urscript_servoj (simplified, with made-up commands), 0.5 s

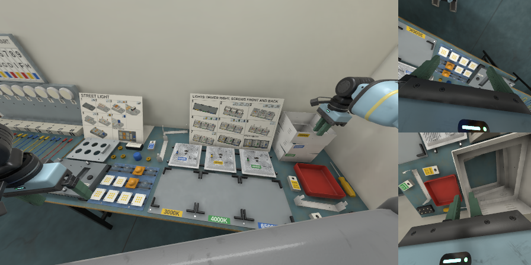R joints 99 63 -89 52 90 -90 -86, 490 -620 234, 0 0 -100, 97 -25 0, 20. L joints 107 78 -91 134 94 -92 56, 311 332 266, 0 0 -100, 1 100 0, 110. Torso joints 506. Base. Head -8 42. Camera 112 -12 638, 74 -10 -67, -14 -99 0
right: servoj([1.7276, 1.0945, -1.5484, 0.9052, 1.5660, -1.5652, -1.5029])
right: rq_move(208)
left: servoj([1.8619, 1.3563, -1.5945, 2.3345, 1.6430, -1.6090, 0.9728])
left: rq_move(0)
set_torso([0.506])
set_base([0.000, 0.000, 0.0000])
set_head([-0.1395, 0.7320])

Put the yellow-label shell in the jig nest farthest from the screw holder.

right: servoj([1.6624, 1.0935, -1.5419, 0.9024, 1.5750, -1.5054, -1.5066])
left: servoj([1.8623, 1.3569, -1.5943, 2.3355, 1.6431, -1.6092, 0.9732])
set_head([-0.1414, 0.7299])
